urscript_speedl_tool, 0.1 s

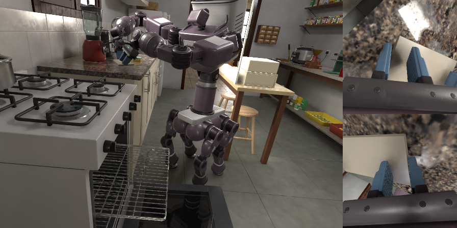R -339 198 1429, 21 92 -32, -37 38 85, 29. L -276 193 1257, -54 84 -3, -59 -35 73, 29. Camera 1168, 3 38 92, 100 -9 0

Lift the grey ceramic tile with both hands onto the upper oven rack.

speedl(in_tool([0.156, -0.109, 0.029, -0.01, -0.23, -0.35]), a=5) # right
rq_move(185) # right
speedl(in_tool([0.120, -0.087, 0.011, 0.29, 0.11, -0.39]), a=5) # left
rq_move(185) # left
